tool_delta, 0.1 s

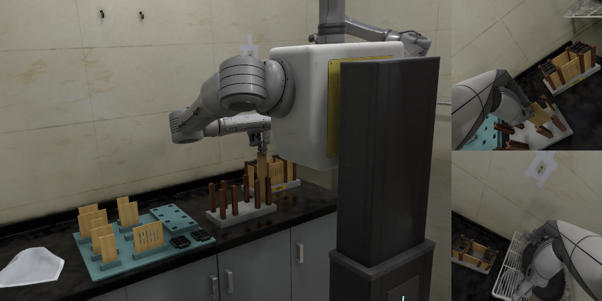R 370 114 1667, 0 100 0, -39 0 92, 104, tips 9 -10 133, 25 112 135, 7 113 135, -11 113 131. L 124 384 1430, 4 100 6, 52 3 -85, 0, tips 17 -43 134, 19 -56 135, 7 -48 68, -11 -47 60. Base. Camera 647, -1 25 97, 100 5 0

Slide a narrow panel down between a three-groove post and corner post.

R500500500 L500500503t506472487i504524488m500500500r500500500 B500500500
